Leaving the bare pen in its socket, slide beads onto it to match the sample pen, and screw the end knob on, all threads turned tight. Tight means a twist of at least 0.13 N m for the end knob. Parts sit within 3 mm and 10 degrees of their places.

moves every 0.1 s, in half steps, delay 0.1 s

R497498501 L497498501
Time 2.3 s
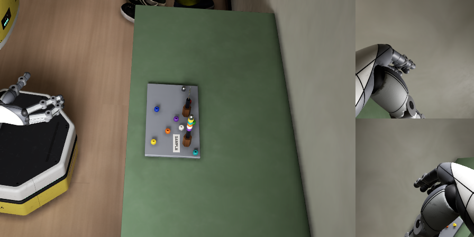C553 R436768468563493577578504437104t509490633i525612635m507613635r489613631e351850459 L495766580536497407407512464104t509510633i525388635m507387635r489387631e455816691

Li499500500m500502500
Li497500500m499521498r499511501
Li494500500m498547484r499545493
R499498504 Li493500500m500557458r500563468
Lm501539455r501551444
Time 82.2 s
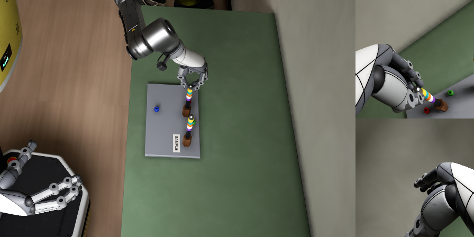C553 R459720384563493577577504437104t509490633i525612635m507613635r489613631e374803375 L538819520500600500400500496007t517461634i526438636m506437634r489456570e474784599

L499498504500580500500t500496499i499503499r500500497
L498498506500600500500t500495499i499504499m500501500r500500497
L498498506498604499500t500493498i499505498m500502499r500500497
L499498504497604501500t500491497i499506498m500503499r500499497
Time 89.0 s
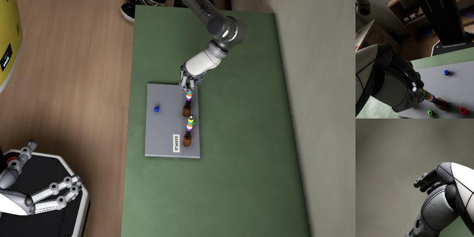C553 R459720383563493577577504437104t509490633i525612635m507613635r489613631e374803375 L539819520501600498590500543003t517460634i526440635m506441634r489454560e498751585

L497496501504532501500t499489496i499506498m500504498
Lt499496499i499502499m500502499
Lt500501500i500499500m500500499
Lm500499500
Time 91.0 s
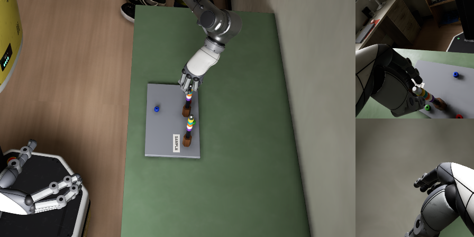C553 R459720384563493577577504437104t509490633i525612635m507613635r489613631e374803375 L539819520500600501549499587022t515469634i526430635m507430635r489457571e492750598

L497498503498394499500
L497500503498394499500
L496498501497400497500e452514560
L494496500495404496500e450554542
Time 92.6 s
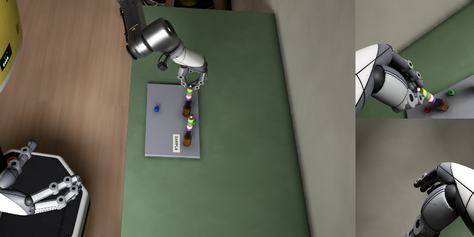C553 R459720384563493577577504437104t509490633i525612635m507613635r489613631e374803375 L538819520500600500400500496007t516462634i526439635m507440635r489457571e476781599

L499498504500598500500t501486495i498507497m500506497r500500497e494430574
L498498506498604499500t501487496i498508498r500500497
L499496504498604499500t500488496r500500497
L499496504497604501500t500488496r500500497
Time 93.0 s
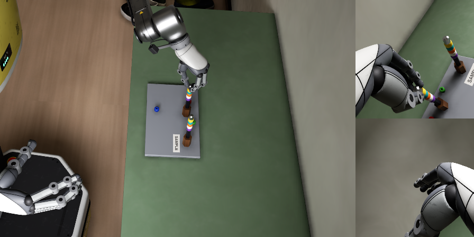C553 R459720384563493577577504437104t509490633i525612635m507613635r489613631e374803375 L538819520500600501420500560004t517460633i526439635m507442634r489457567e475769612

L501498504497602501500t500488496i498508497r500499497
L503498505497596501500t500487496r500499497
L503498503499596502500t500487496m500504499r500499497
L501496503499600502500t500487496
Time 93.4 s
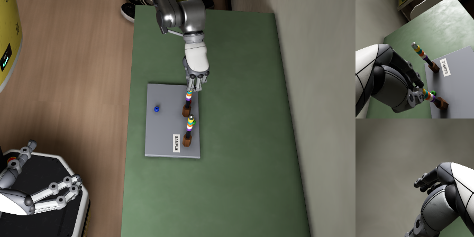C553 R459720384563492577577504437104t509490633i525612635m507613635r489613631e374803375 L539819521501600501479499598004t517461634i525439635m507442634r489456563e481751614

L498496499497604503500t500487496r500499498
L498496499499606504500t500487496
L499496497499606502500t500487495r500498499
L499498497502606501500t499488496
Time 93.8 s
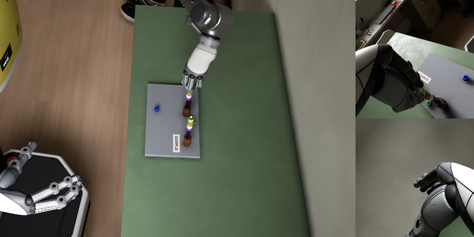C553 R459720384563493577577504437104t509490633i525612635m507613635r489613631e374803375 L539819520501600499558500581004t517460634i525439635m507442635r489454560e493750596

L498498499502606501500t499488496i499508497
L496496499502606501500t499488496m500503499e538490393
L498496499502580501500t499488496
L497496501504538501500t499489496
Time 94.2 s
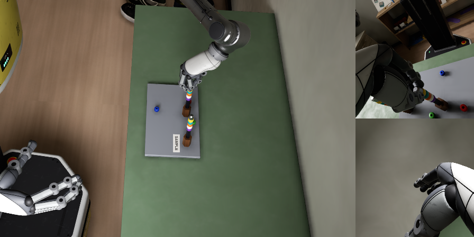C553 R459720383563493577577504437104t509490633i525612635m507613635r489613631e374803375 L539819520501600498595500530004t517461634i526439635m507442635r489453560e499750581

L497498503t499495498i499503499m500502499
Lt500501500i499500500m500500499
Li500499500m500499500
Li500499500
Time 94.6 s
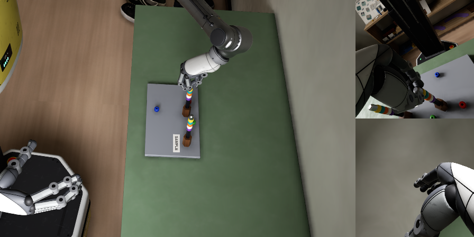C553 R459720384563493577577504437104t509490633i525612635m507613635r489613631e374803375 L539819520500600500598500521007t516462634i526438636m507441635r489453560e501749576

Lt500500499i500499500m500499500
Lt500501500i500499500m500498500
Lt499505500i500494500m500493500r500501501
Lt499507500i500492499m500488500r500502505
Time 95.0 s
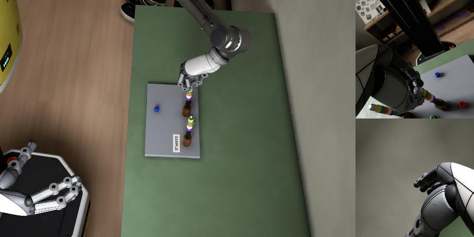C553 R459720383563493577577504437104t509490633i525612635m507613635r489613631e374803375 L539819520500600500598500521009t516463634i526436636m507439635r489453560e501749576

Lt499505500i500495499m500492500r500503507
Lt500502500i500498500r500502507
Lm500500501r500501506
hold
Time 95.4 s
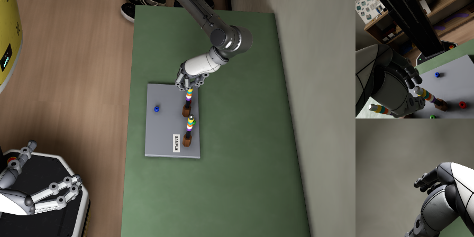C553 R459720384563493577577504437104t509490633i525612635m507613635r489613631e374803375 L539819520500600500598500521023t515469634i526430635m507430635r489457569e501749576

hold
L499498504500460500500r500500501
L498500506500418500500
L497500509498398499500t500500501e468506595
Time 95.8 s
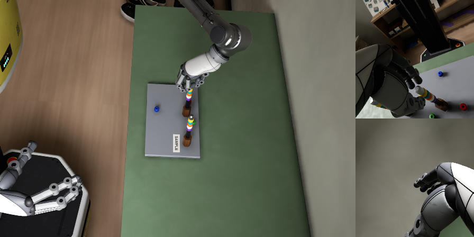C553 R459721383563492577577504437104t509490633i525612635m507613635r489613631e374803375 L539819520500600501592500539023t515469634i526430635m507430636r489457571e500750578

L497500509498396499500e460500600
L496498505498396499500e457496595
L497498503496398499500
L497498503496396499500
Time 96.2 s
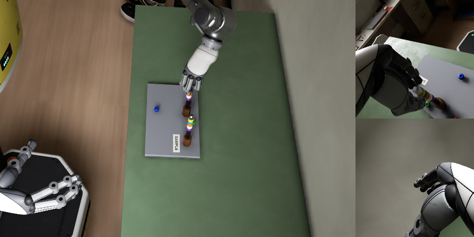C553 R459720384563493577577504437104t509490633i525612635m507613635r489613631e374803375 L539819521500600502542499591023t515469635i526430635m507430636r489457571e492750597

L497500503496396499500
L495498503496402499500e455510559
L494498500497406497500e452550541
L494498498497404497500
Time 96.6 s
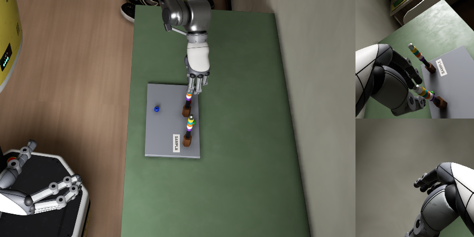C553 R459720384563492577577504437104t509490633i525612635m507613635r489613631e374803375 L539819521499600501472498596023t515469635i526430635m507430636r489457571e483749612

L496498499497400497500t500498500i500501500m500502500
L496498499499398497500t501494500i500504500m500505500
L498500499499396497500t501494500i500505500m500506500
L498500499501396498500t501494500i500505500m500506500
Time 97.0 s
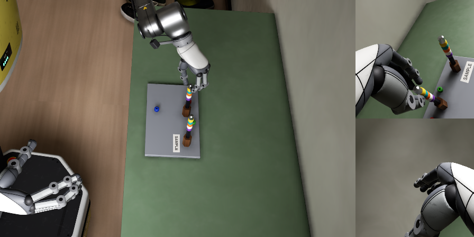C553 R459720384563493577577504437104t509490633i525612635m507613635r489613631e374803375 L538819521499600499411499546014t516464635i526433635m507434636r489457571e474770611

L498500499501398498500t501495500i500505500m500505500
L498498499503428497500t500498500i500503500m500501500
L498498499503468497500t501494498i499503499m500503498r500500499
Lt501488496i499504498m499506497r500500497
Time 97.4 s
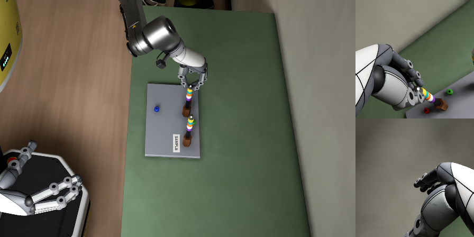C553 R459720383563493577577504437104t509490633i525612635m507613635r489613631e374803375 L538819520500600499400500498008t517461635i526437636m507438636r489457571e475780602

L499498504501502498500t501486495i499506498m499507497
L499498502500534500500t501486495i499507498r500500497
L500498500502574501500t501486495i498508498r500500497
L499498504500596500500t501487495i498509497r500500497e496430568
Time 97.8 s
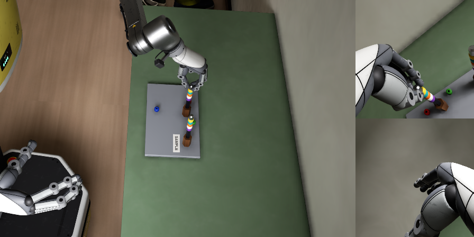C553 R459720383563492577577504437104t509490633i525612635m507613635r489613631e374803375 L538819520500600501402500521002t517458634i526437636m506441634r489456567e475776606

L498498506498602499500t500487496r500500497
L498498506497604501500t500487496r500499497
L499496504497604501500t500488496r500499497
L501498504497600501500t500489496m501502499r500499497
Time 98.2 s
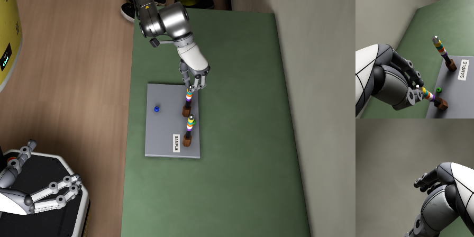C553 R459720384563493577577504437104t509490633i525612635m507613635r489613631e374803375 L538819520500600501435499576002t517457634i526437636m506442634r489456563e476763614

L503498505497594501500t500490497i498507498m501501500r500499498
L503496503497594501500t499491497
L500496500499600502500t499492497r500498499
L498496499499604502500t499493498i498506498m500501500
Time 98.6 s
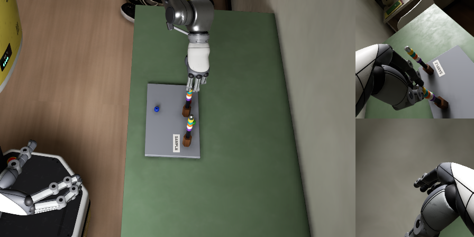C553 R459720384563492577577504437104t509490633i525612635m507613635r489613631e374803375 L539819521501600501499499600003t517458634i526436636m507441634r489455561e484748611

L496496499499604502500t499494498m500500501
L496496499499604502500t499495498m500499500
L496498499501604503500t499495498i499505498m500499500
L498498499504604501500t499496498r500501501
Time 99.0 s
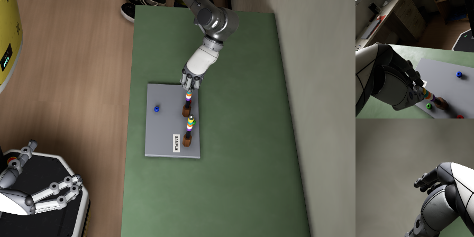C553 R459720384563493577577504437104t509490633i525612635m507613635r489613631e374803375 L539819520501600499573500568004t517459634i526437636m506441635r489453560e495751591

L498496499504604501500t499494498i499507497e539490391
L498496499502578501500t499489497i498509497m500502499
L498496499502538501500t499487496i498509497m500503499
Lt500494498i499504499m500501500
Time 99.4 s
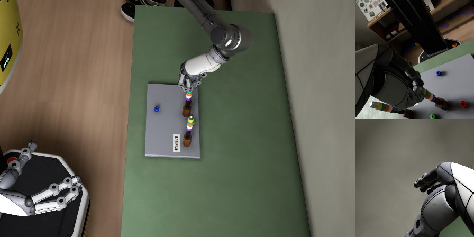C553 R459721383563492577577504437104t509490633i525612635m507613635r489613631e374803375 L539819520500600499598500521003t517458634i526437635m506441634r489454561e501749576

Lt500501500i500500499m500499500
Lt500502500i500499500
Lm500498500
L497498501t500501500i500499500m500498500
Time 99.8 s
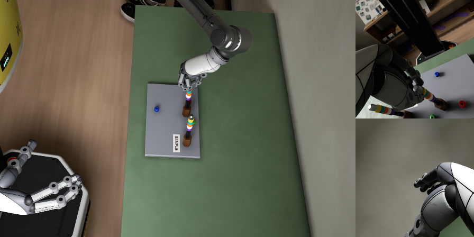C553 R459720384563493577577504437104t509490633i525612635m507613635r489613631e374803375 L539819520500600500598500521006t517460634i527435636m506440634r489454561e501749576

Lt500502500m500497501
Lt499506500i499495500m500492501r500500501
Lt499507500i499494500m500491500r500502505
Li499496500m500494500r500501506
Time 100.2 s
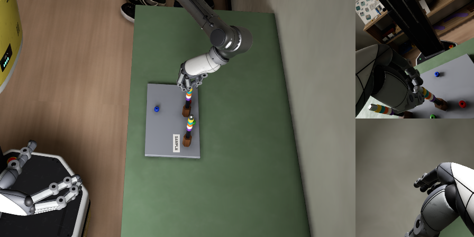C553 R459720384563493577577504437104t509490633i525612635m507613635r489613631e374803375 L539819520500600500598500521014t516464634i526432635m506434635r489454562e501749576

Li499500500r500501506
Li500501500r500501505
Lt500501500m501500500
hold
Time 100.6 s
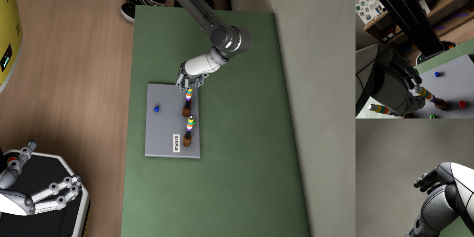C553 R459720383563493577577504437104t509490633i525612635m507613635r489613631e374803375 L539819520500600500598500521021t516468634i526430635m507430635r489457570e501749576

Lr500500501
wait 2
L497498503500458500500
L496498505500416500500e478504571
L496500511500396500500
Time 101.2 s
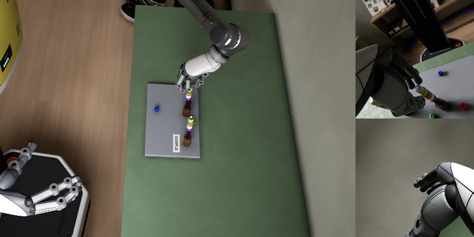C553 R459720383563492577577504437104t509490633i525612635m507613635r489613631e374803375 L539819520500600501588499547022t515468634i526430635m507430635r489457571e499750583

L495498509498394499500
L496498507498392499500e453500600
L497496503496394499500e454490592
L497498503496396499500
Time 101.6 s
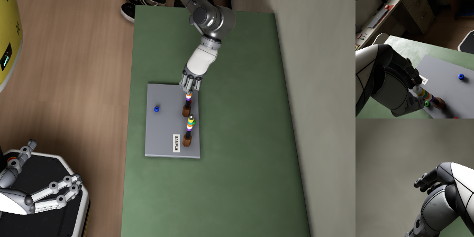C553 R459720384563493577577504437104t509490633i525612635m507613635r489613631e374803375 L539819521500600502531498595022t515468634i526430635m507430635r489457571e490749603

L497500503496398499500
L495500503496402499500e454520556
L492498499496404499500e445578538
L492498497497402497500e443608519
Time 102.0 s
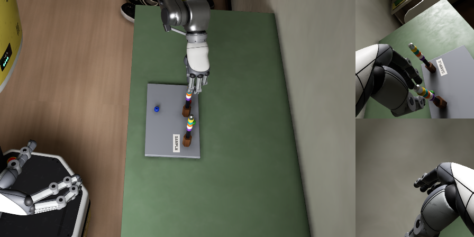C553 R459720384563493577577504437104t509490633i525612635m507613635r489613631e374803375 L538819521499600501462498592022t515468634i526430635m507430635r489457571e480754614

L496498499499396497500i500501500
L498498499499394496500t500497500i500504500m500504500
L498500499499394496500t501496500i500505500m500505500
L498500499501394496500i500505500m500505500
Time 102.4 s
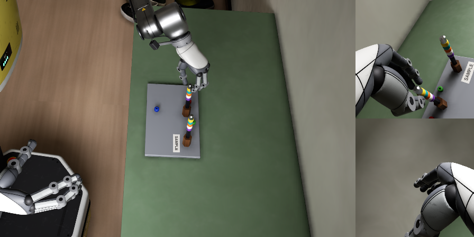C553 R459720384563493577577504437104t509490633i525612635m507613635r489613631e374803375 L538819521499600500409499542016t516466634i526433636m507434635r489457571e473774610

L499498497501394498500t501497500i500505500m500505500
L498498499501424498500t500497500i500505500m500505500
L498498499503464499500t500497501
Lt500497501
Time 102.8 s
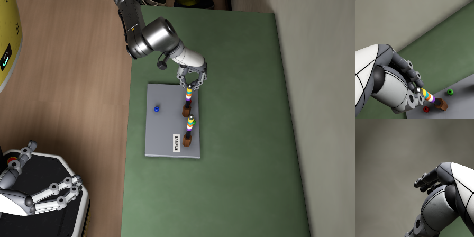C553 R459720383563493577577504437104t509490633i525612635m507613635r489613631e374803375 L538819520500600499400500490008t516463634i526439636m507439635r489457571e474785598

L499498504503500499500t500496499i499503499m499502499
L499500504503530499500t501491496i499505498m499504498r500500497e501478530
L499500502500572500500t501490496i499506498m499505498
L499498502500598500500t500491497i499505498m500504498r500500497
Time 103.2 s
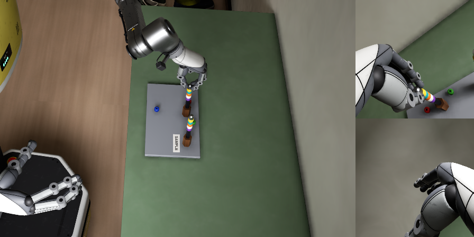C553 R459720383563492577577504437104t509490633i525612635m507613635r489613631e374803375 L538819520500600501401500513005t517461634i526440635m506441635r489456569e474780603

L499498504498604499500t501488496i498507498m500505498r500500497
L499498504497606501500t501487495i498507497r500500497
L499496504497606501500t500487496r500500497
L499498504497604501500t500488496i498508497r500499497
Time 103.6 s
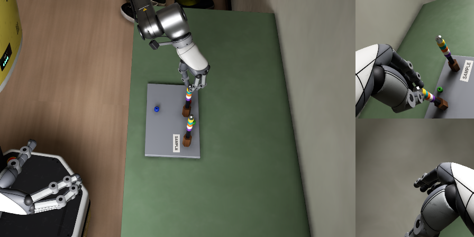C553 R459720384563493577577504437104t509490633i525612635m507613635r489613631e374803375 L538819520500600502430499571004t517460633i525439635m506441635r489456566e474769612

L501498504497602501500t500488496r500499497
L503496505497602501500t500488496r500499497
L501496503497602503500t500488496
L498496499499604504500t500488496r500499498
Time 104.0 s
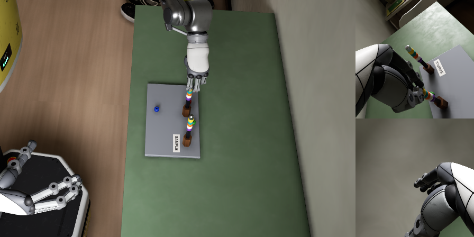C553 R459720384563492577577504437104t509490633i525612635m507613635r489613631e374803375 L539819521501600501504499600004t517460634i525439635m506441635r489455561e485751609

L499496497499606504500t500488496
L499496497499608502500t499488496r499498499
L498496499499608502500t499488496
L498496499502606501500t499488496e545492391
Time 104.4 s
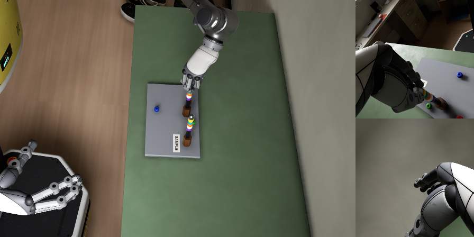C553 R459720384563493577577504437104t509490633i525612635m507613635r489613631e374803375 L539819520501600499572500569004t517460634i525439635m506441635r489453560e495753591

L498496499504606501500t499488496
L498496499504580501500t499488496
L498496499502540501500t499489496i499508497
Lt499495498i500504499m500502499
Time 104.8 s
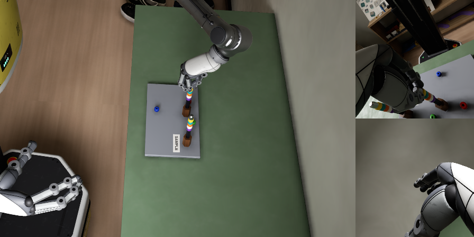C553 R459721383563492577577504437104t509490633i525612635m507613635r489613631e374803375 L539819520500600499598500522004t517460634i525439635m506441635r488453560e500751576

Lt500501500i499500500m499500500
L497498503i499499500m500499500
hold
Lt500501500i500499500m501498500
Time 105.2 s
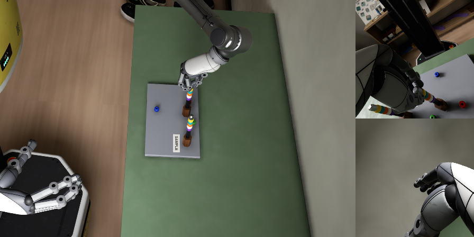C553 R459720384563493577577504437104t509490633i525612635m507613635r489613631e374803375 L539819520500600500598500521007t516462634i525438636m506440635r488453560e500751576

Li500498500m500498500
Lt499505500i500494500m500493500r500501501
Lt499506500i500493499m500491500r500502505
Lm500493500r501503507
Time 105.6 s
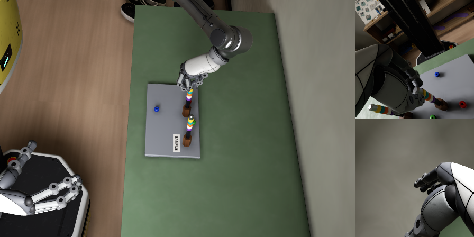C553 R459720384563493577577504437104t509490633i525612635m507613635r489613631e374803375 L539819520500600500598500521015t516465634i525434636m506435635r488454561e500751576

Lt500502500r501502507
Lr500501506
Lr500500504
hold
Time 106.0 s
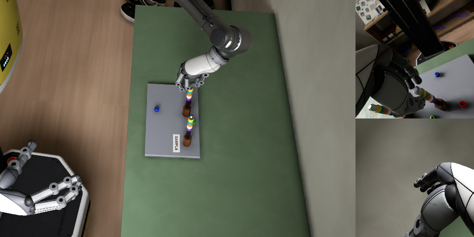C553 R459720383563493577577504437104t509490633i525612635m507613635r489613631e374803375 L539819520500600500598500521022t515469634i525430635m506430635r489456570e500751576

hold
hold
L497498503500492500500
L499498504500454500500e490500535
L498500506500412500500i501501501
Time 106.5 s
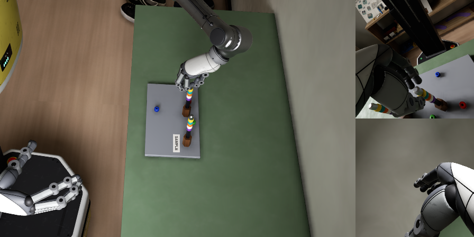C553 R459720383563492577577504437104t509490633i525612635m507613635r489613631e374803375 L539819520500600500596500526022t515469634i525430635m506430635r489456571e500751576

L497500508500388500500
L497498508498384499500e453506609
L496498505498384499500e450496605
L497498503498384499500
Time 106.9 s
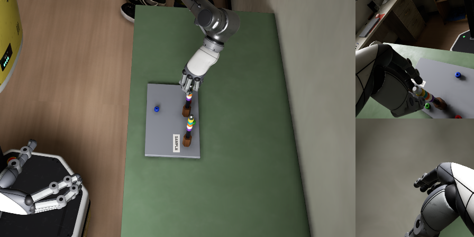C553 R459720384563493577577504437104t509490633i525612635m507613635r489613631e374803375 L539819521500600502541498591022t515469634i526431636m506430635r489456571e491751600

L497500503496390499500
L495498503497396497500e450508567
L492498499497400497500e442562546
L492498497497398497500e440604522
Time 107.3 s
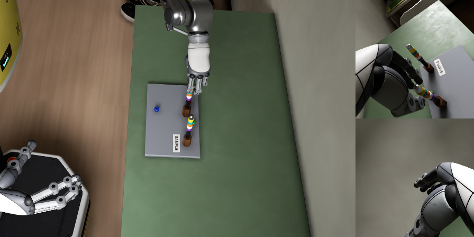C553 R459720384563493577577504437104t509490633i525612635m507613635r489613631e374803375 L539819521499600502467498594022t515469634i526431636m506430635r489456571e480755613

L496500499497392497500t500498501i500505500m500503501e449614495
L498498499497386495500t500497501i500506500m500504501
L498498499499384496500t501496500i499507499m500505500
L499498497501384496500t501494500i499505500m500506500
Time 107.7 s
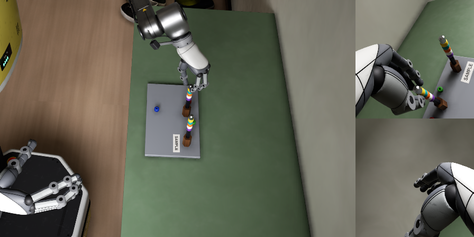C553 R459720384563493577577504437104t509490633i525612635m507613635r489613631e374803375 L538819520499600500409499542014t516466635i526437636m506434636r489456571e472776609

L498498499501408496500t501495500i500503500m500506500
L498498499501452496500t501496500
L497500501503486499500t500497499i500503499m500502499
Lt501491497i499505498m500504497r500500498
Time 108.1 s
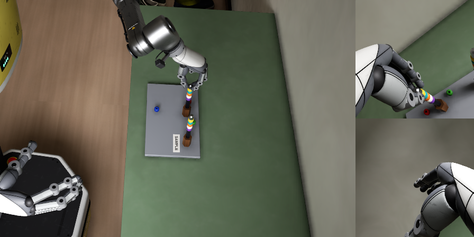C553 R459720383563493577577504437104t509490633i525612635m507613635r489613631e374803375 L538819520500600499400500502007t516462635i526439636m506438636r489456571e472785600

L499500504502524501500t501487495i498506497m500506496r500500497
L499500502500568500500t501490496i499505498m500505497r500500497e498452556
L497498503500602500500t501490497m500506498r500500497
L496498505500616500500t501489497i499506499m500507498r500500497
